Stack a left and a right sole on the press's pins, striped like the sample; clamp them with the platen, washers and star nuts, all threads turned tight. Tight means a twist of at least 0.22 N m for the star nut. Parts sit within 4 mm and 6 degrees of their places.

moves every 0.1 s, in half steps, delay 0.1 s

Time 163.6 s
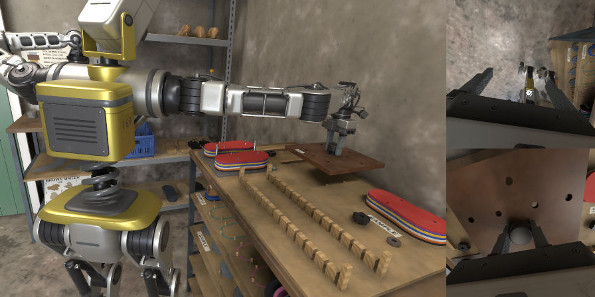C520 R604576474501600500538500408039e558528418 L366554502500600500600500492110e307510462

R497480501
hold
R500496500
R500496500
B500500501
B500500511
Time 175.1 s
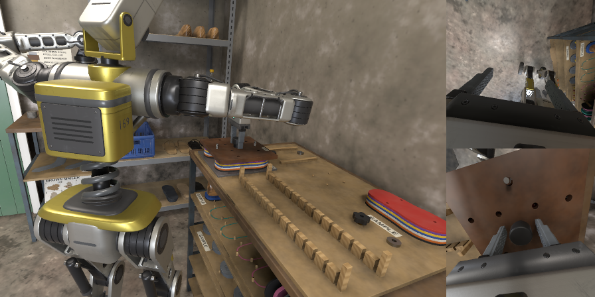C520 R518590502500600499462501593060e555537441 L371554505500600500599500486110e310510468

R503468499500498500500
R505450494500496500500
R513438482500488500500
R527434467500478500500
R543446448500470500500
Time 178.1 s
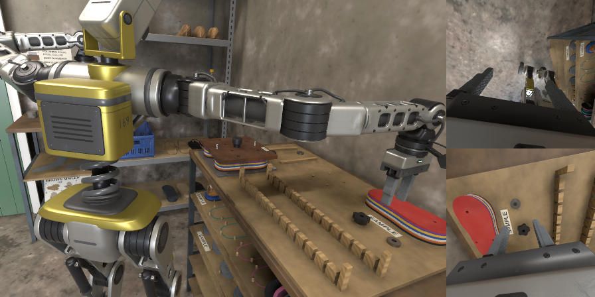C520 R611585389500600500414500450050e541529372 L371554505500600500599500486110e310510468

R521576479500476500500
R512552488498486499500
R505528494
hold
R502502501500498500500
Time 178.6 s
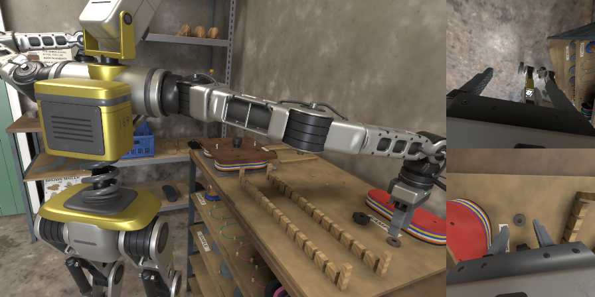C520 R614597385500600500420500440050e544534375 L371554505500600500599500486110e310510468

hold
hold
hold
R499504502
R501512503
R501522503501502498500
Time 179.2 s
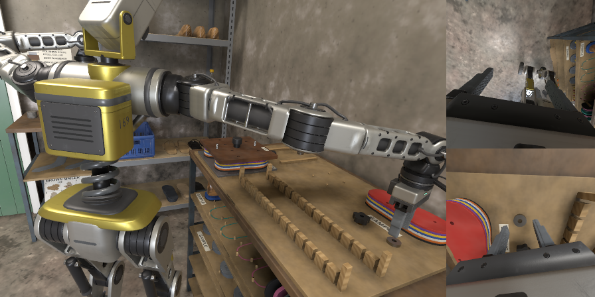C520 R615598386500600500421500439050e544534376 L371554505500600500599500486110e310510468

R501530503
R500530500
R502528501
R500520500
R500510500
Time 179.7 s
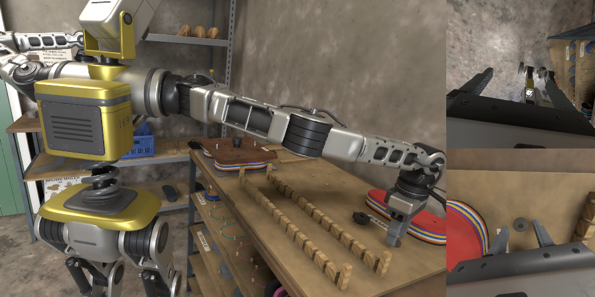C520 R615606386500600500420501440050e544537377 L371554505500600500599500486110e310510468

R498504499
hold
R500500500
R500500500500500500460
R500500500500500500460
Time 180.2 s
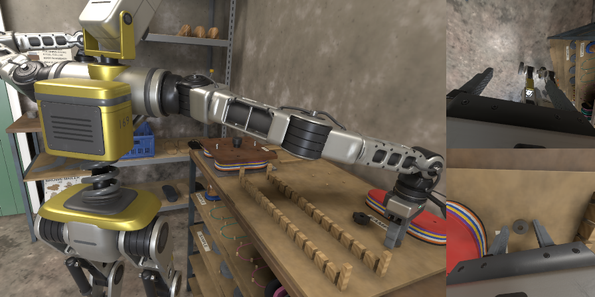C520 R615606386501600500420501440050e544538377 L371554505500600500599500486110e310510468

R500500500500500500460
R500500500500500500490
R500500500500500500490
R500500500500500500490
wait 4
R500490500
R499476502
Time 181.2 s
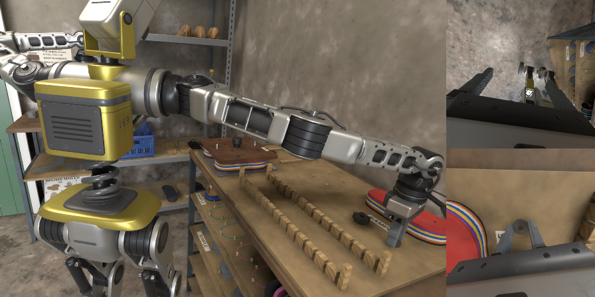C520 R615606386501600500420501440031e544537377 L371554505500600500599500486110e310510468

R493454505
R488434512500498500500
R477418520500496500500
R467412531500494500500
R454426544
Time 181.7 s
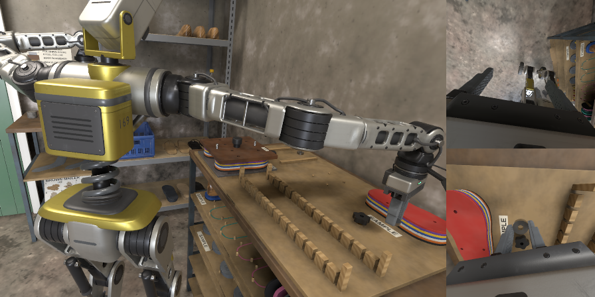C520 R610588391501600500422501438031e540530371 L371554505500600500599500486110e310510469

R441448556499496502500
R427474567501494503500
R418492576501494503500
R415500579502494501500e480506481
R415502579e489506490
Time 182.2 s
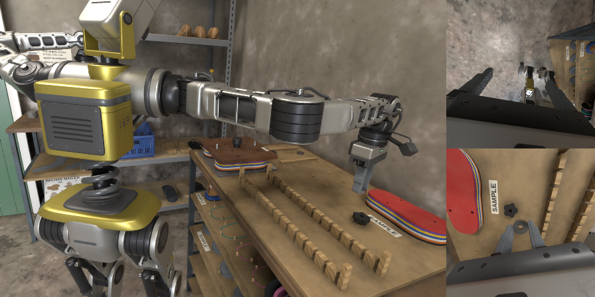C520 R591580409501600500425500434031e534527364 L371554505500600500599500486110e310510468

R416504581501496503500e495504496
R416502581501494503500e506504505
R414502580502494501500e511506510
R414502580502494501500
R414502580
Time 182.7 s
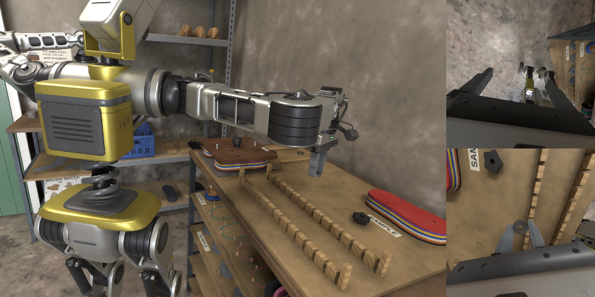C520 R568581430501600500428501430031e535527365 L371554505500600500599500486110e310510469

R416502581499496502500
R416500581499494502500e542504545
R417500579502494501500e545510558
R415500579502494501500
R415500579
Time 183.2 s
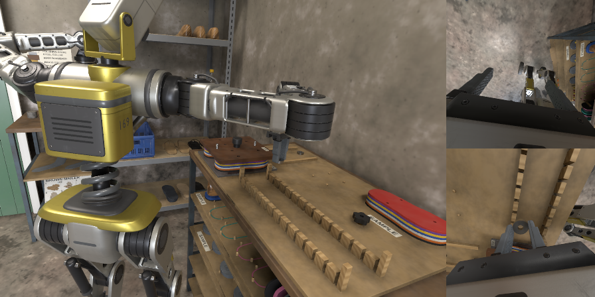C520 R545581451501600500432501427031e546528379 L371554505500600500599500486110e310510469

R417500579499496502500
R417500579499494502500
R415500579502494501500
R415500579502496501500
R417500579502496501500
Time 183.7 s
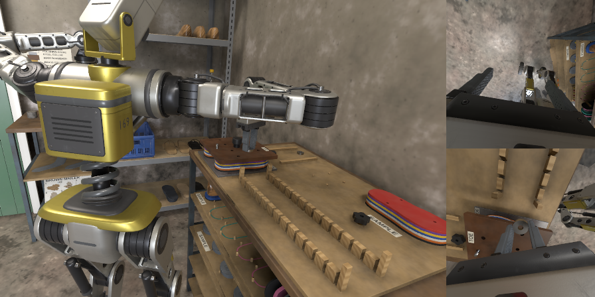C520 R522581472500600500435500424031e557529410 L371554505500600500599500486110e310510469

R417500579502494501500
R417500578e491506632
R420502572500496500500e480500624
R436508558500496500500e476506595
R456516541e481508562
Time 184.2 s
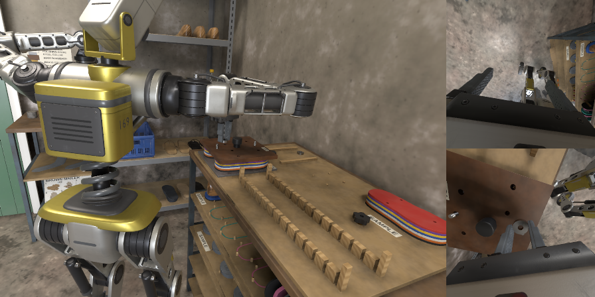C520 R503581490501600500438500421031e556530438 L371554505500600500599500486110e310510469

R479516521501498503500
R495512506
R500508500
hold
hold
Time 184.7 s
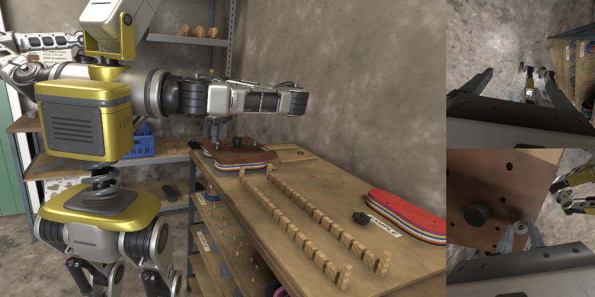C520 R499585494500600500439500421031e553532447 L371554505500600500599500486110e310510468

hold
R500500500
hold
R499504502501500498500
R499506502
R499510502
R500514500
R500518500
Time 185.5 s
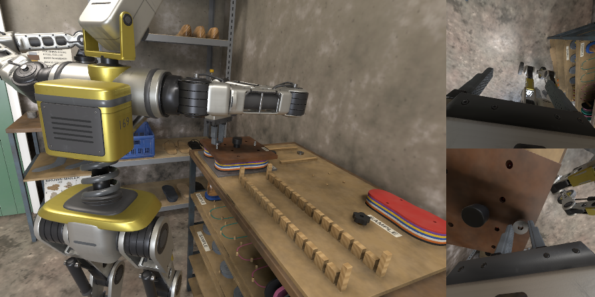C520 R498587495500600500439500421031e553533447 L371554505500600500599500486110e310510468

R500518500
R500516500
R500512500
hold
hold
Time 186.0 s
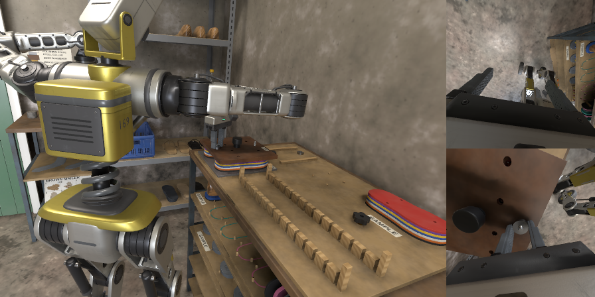C520 R498590495500600500439500421031e553534447 L371554505500600500599500486110e310510468

R500500500
hold
R500500500500500500513
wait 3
R500498500
R500492500
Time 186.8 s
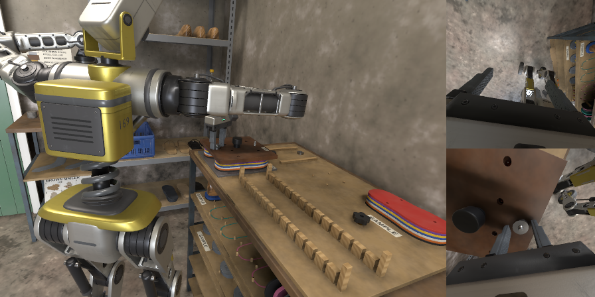C520 R498590495500600500439500421044e553534447 L371554505500600500599500486110e310510468

R500480500
R504462502498498499500
R512446503497492496500
R529442510496484494500
R548448519494478490500
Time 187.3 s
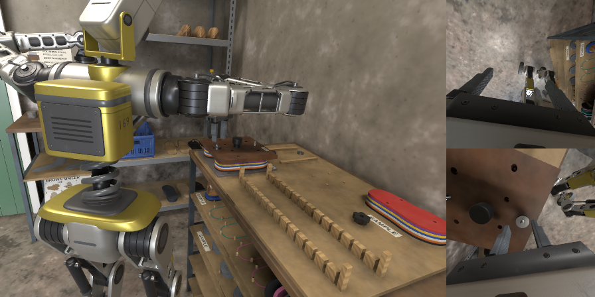C520 R501580496503600499444501417044e553531447 L371554505500600500599500486110e310510468

R571468528493474488500
R585484535492470485500
R595494538493468483500
R599498539495468482503
R601500540495468482500e499490497
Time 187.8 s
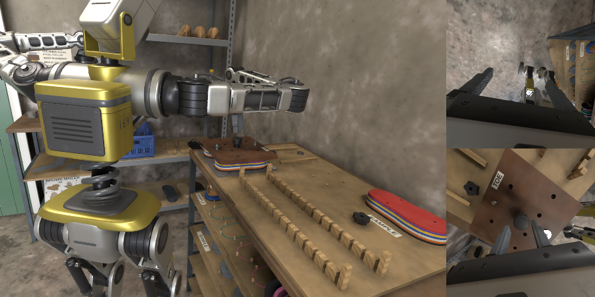C520 R521575504515599495466500406044e553529447 L371554505500600500599500486110e310510468

R600500542495468482500
R599500544498468481500
R599500544500466482500
R599500544500466482500
R599500544500468482503
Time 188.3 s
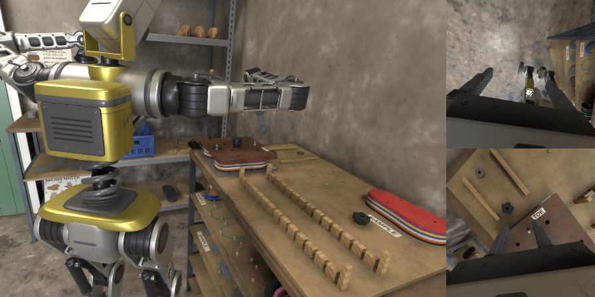C520 R551574516533594500498500400047e553528447 L371554505500600500599500486110e310510468

R598500546503468481500
R598500546504468482500
R598498546504468482500
R598500546505466480500
R592508545507466481500e497502505
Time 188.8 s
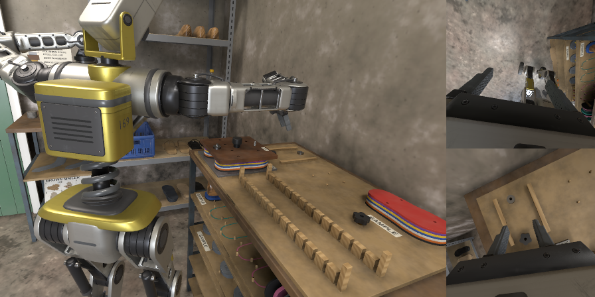C520 R577574528545588513527500404050e552529448 L371554505500600500599500486110e310510468

R582522542506468483500e496504505
R568544538509468482500
R553566533511468483500
R541578525509470487500
R531576519508474488500
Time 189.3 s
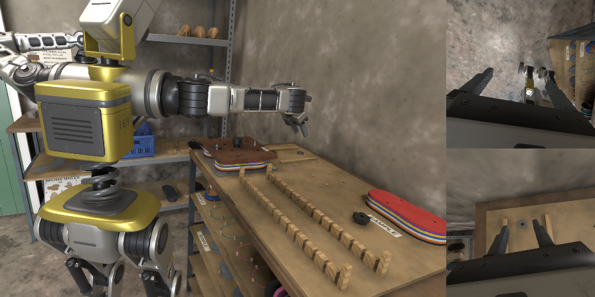C520 R594587536551580532553500415050e552533449 L371554505500600500599500486110e310510468

R517558515506482492500
R507538508504490495500
R503518504
hold
hold
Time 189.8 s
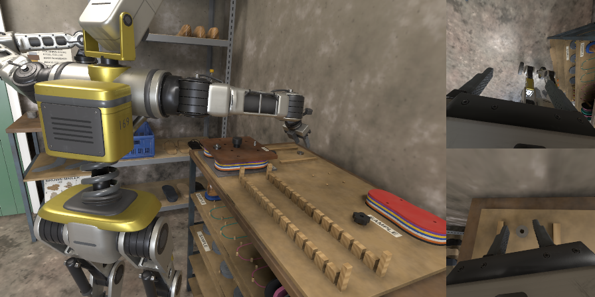C520 R597596538551577539561500420050e552537449 L371554505500600500599500486110e310510468

hold
R498506499
R497514501
R496524503500498500500
R498530504
R499532502
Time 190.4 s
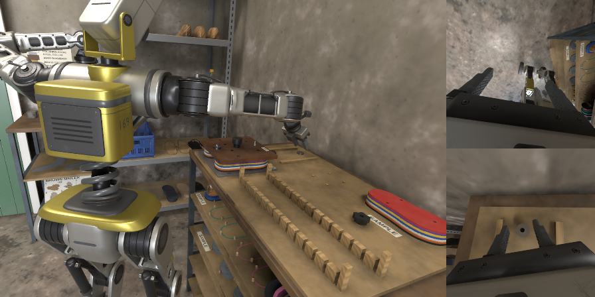C520 R597600539551577539561500421050e551539450 L371554505500600500599500486110e310510469

R498530499
R500520500
R500512500
hold
hold
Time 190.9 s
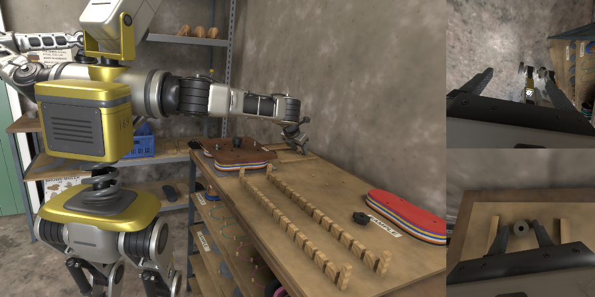C520 R596605539551577539561500421050e550541451 L371554505500600500599500486110e310510469

hold
R500500500500500500460
R500500500500500500460
R500500500500500500460
R500500500500500500490
R500498500500500500490
R500498500500500500490
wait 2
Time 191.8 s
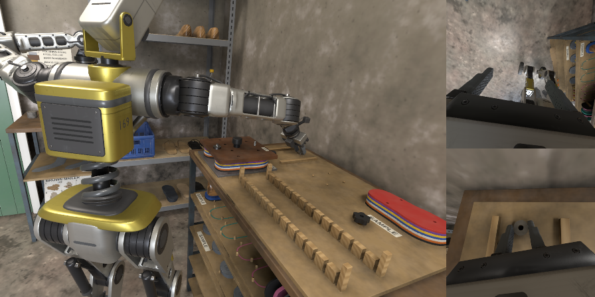C520 R596605539551577539561500421030e550541451 L371554505500600500599500486110e310510468

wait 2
R500492500
R500480500
R495458497500498500500
R487440494500494500500
R476422490500488500500
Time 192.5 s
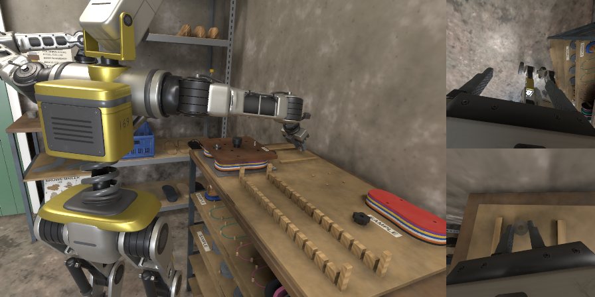C520 R595597538550577540563500422030e552537448 L371554505500600500599500486110e310510469

R465414485500482500500
R451424478500480500500e520468445
R438442472500480500500
R422466464500478500500
R411486459500478500500
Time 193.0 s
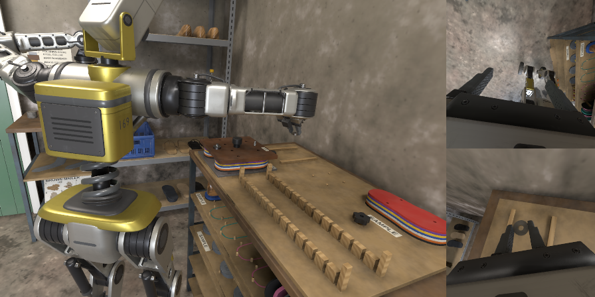C520 R580579532542576549576500435030e557531433 L371554505500600500599500486110e310510469

R405498453499480502500
R403502452497480501500
R402504454499478502500
R402504454500478500500
R404504455500480500500
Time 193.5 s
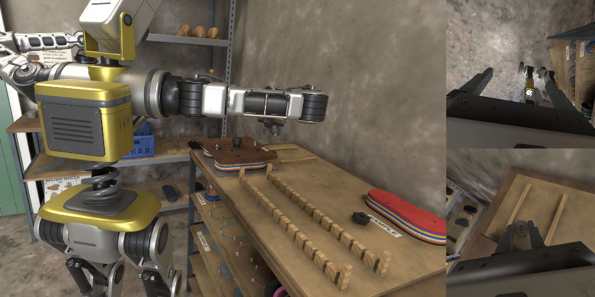C520 R555579519532576556587500451030e558530420 L371554505500600500599500486110e310510469

R409504458499480502500
R429512467499484502500
R453518477499490502500
R477518489
R493514496500498500500
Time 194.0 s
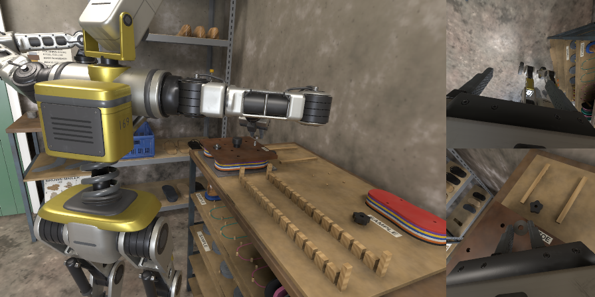C520 R539582511525577559592500461030e558530415 L371554505500600500599500486110e310510469

R497510501
hold
R500500500
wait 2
R500500500
R500502500
R498504499
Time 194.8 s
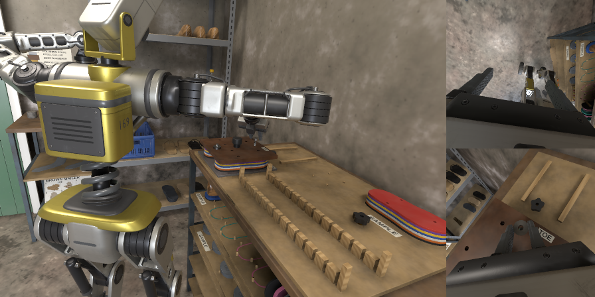C520 R538583511525576560592500462030e558531415 L371554505500600500599500486110e310510468

R499508497
R499510497
R501514498497500501500
R500518500
R500520500
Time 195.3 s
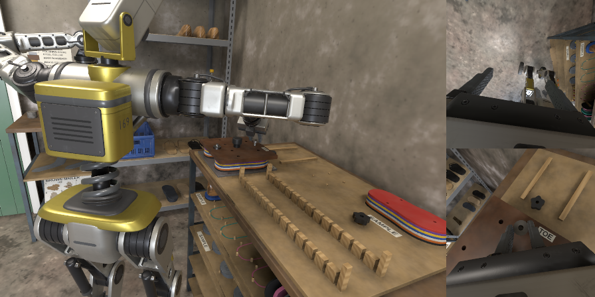C520 R538586511524577559592500462030e558531416 L371554505500600500599500486110e310510468

R500516500
R500512500
hold
hold
hold
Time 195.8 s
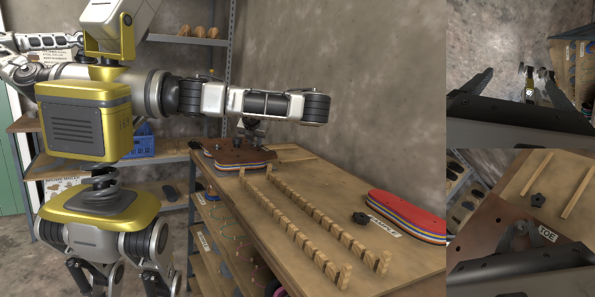C520 R538589511524577559592500462030e558531417 L371554505500600500599500486110e310510468

R500500500501500498514
hold
R500500500500500500500
hold
R500494500
R500486500
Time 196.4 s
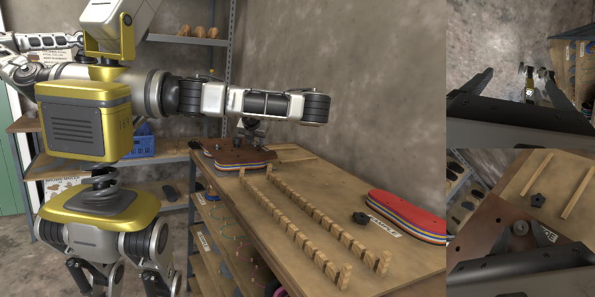C520 R538589511525577559592500462044e558531417 L371554505500600500599500486110e310510469

R502476501499502502500
R507466504496504503500
R518468509489508504500
R530480517483512507500
R536494522479516512514
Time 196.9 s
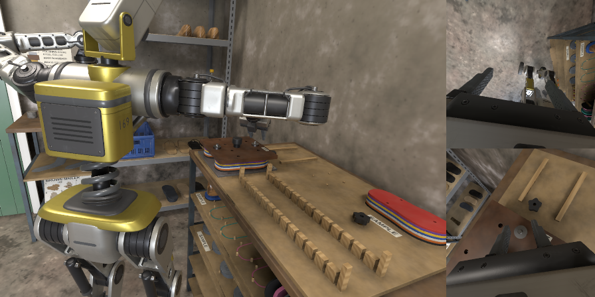C520 R542582513525582552590500456044e558531419 L371554505500600500599500486110e310510468

R541502525475520515500
R541504525472522515500e495492560 Le500500500
R541502525474522516500
R540504524476522517500
R534514521475520519500
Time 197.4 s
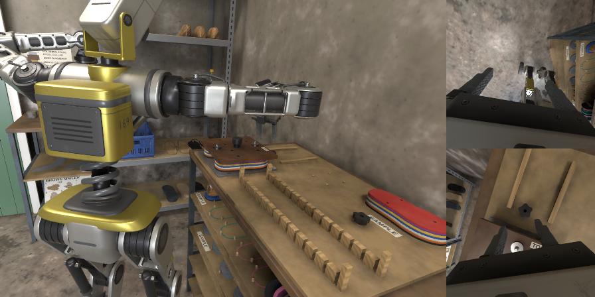C520 R553583520519595526580501440058e557529434 L371554505500600500599500486110e310510468

R529524519477520520500
R522536513477522520500
R518544509480522519500
R513548506482518518500
R509544504487514514500
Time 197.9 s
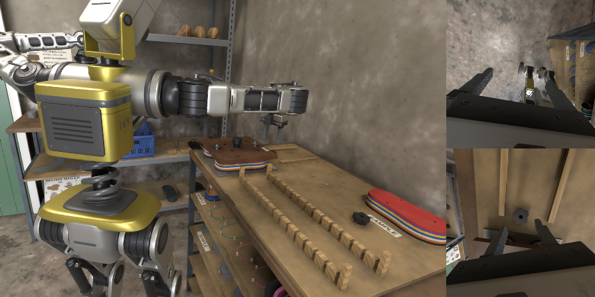C520 R558592523504600504567501426058e552532449 L371554505500600500599500486110e310510468

R505532503492508507500
R504518502496504503500
hold
hold
R500500500
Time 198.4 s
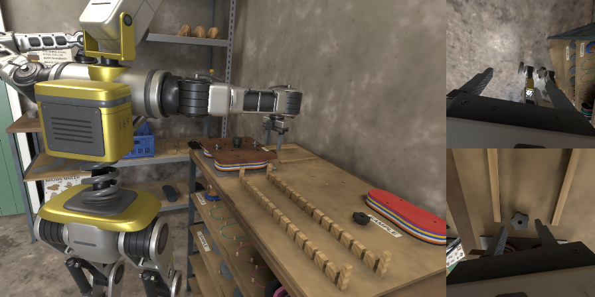C520 R559597524500600500564500423058e550534452 L371554505500600500599500486110e310510468

hold
R500504500
R502508501
R501516503
R499526502500498500500
R499532502
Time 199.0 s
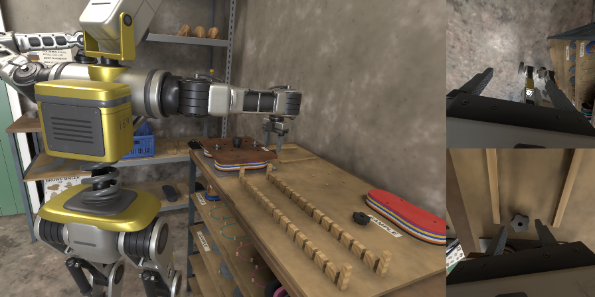C520 R559599524500600500564500423058e550535453 L371554505500600500599500486110e310510469

R500532500
R500526500
R500516500
R500506500
R500502500
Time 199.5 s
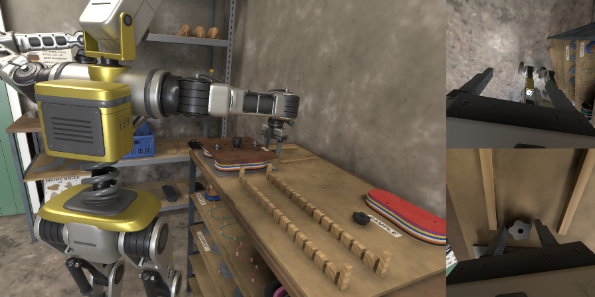C520 R559606524500600500565500424058e549537454 L371554505500600500599500486110e310510469

R500502500501500498460
R500500500500500500460
R500500500500500500460
R500500500500500500490
R500500500500500500490
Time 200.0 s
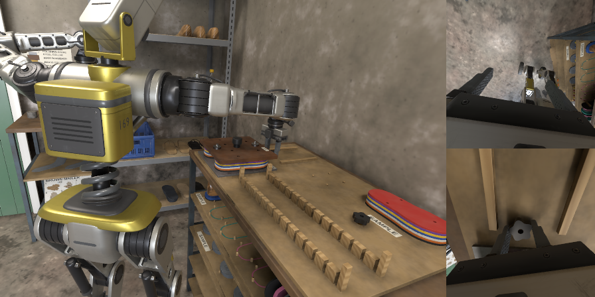C520 R559606524500600500565500424042e549537454 L371554505500600500599500486110e310510469

R501500498500500500490
hold
R500500500
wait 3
R500492500
R500480500
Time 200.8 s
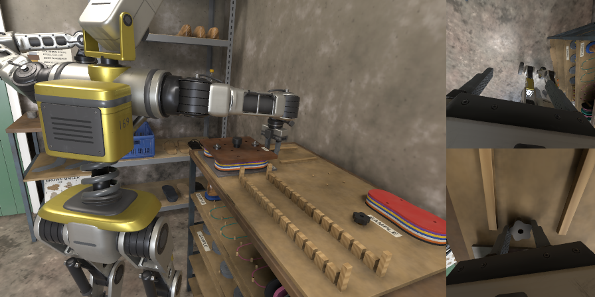C520 R559606524500600500565500424042e549537453 L371554505500600500599500486110e310510468

R496462498500496500500e505482494
R491446496500488500500e507474490
R482432491500478500500e510472485
R475426488500472500500
R469426485499468502500
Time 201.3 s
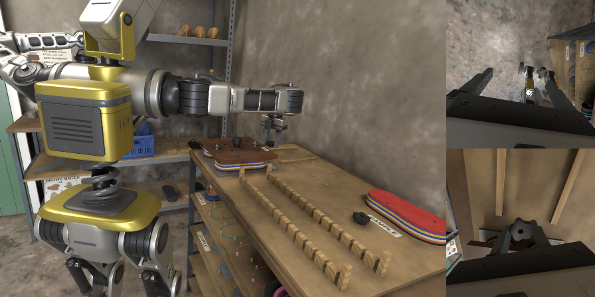C520 R556591522501600501575500434042e552531450 L371555505500600500599500486110e310510469

R468426484499466502500
R462436482500466500500
R455448478500464500500
R444468473498464499500
R434486467497466501500
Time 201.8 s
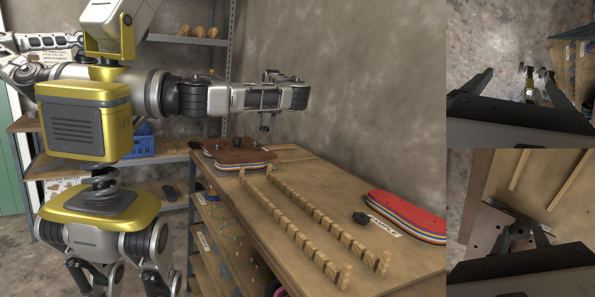C520 R544576517501600501592500461042e554527445 L371554505500600500599500486110e310510469

R428496465499466502500
R426500464499466502500
R425500463500466500500e502494492
R425500463500466500500e502490492
R425500463499464502500e500496500
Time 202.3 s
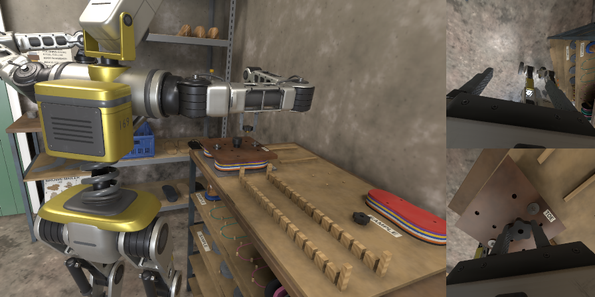C520 R524575507501600501600499493042e555526441 L371554505500600500599500486110e310510469

R426500464499464502500
R425500466499466502500
R426502464500466500500
R432510467500466500500
R443522472500468500500
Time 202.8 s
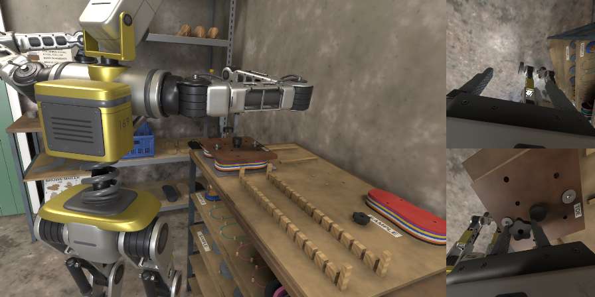C520 R505576497500600501597499525042e554527444 L371554505500600500599500486110e310510469

R460532481497476501500
R477536489499484502500
R489530495500492500500
R496518498
R499508502500500500500
